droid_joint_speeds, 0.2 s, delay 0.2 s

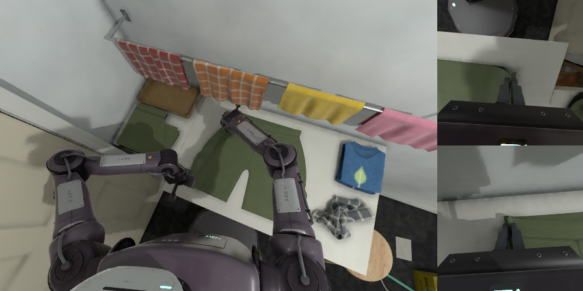R joints 68 6 -107 43 -39 -33 142, 697 -107 33, 58 -20 -79, -32 -95 0, 6. L joints 74 39 -109 115 -68 -24 144, 332 129 64, 0 0 -100, 34 94 0, 4. Torso joints 821. Base. Camera 206 -105 988, 32 10 -94, 4 -100 -9

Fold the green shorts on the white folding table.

[0.06, 0.08, 0.04, 0.15, -0.08, -0.07, 0.05, 0.94, 0.14, -0.23, 0.08, 0.13, -0.20, 0.13, 0.39, 1.00, 0.008, 0.000, 0.000, 0.00]
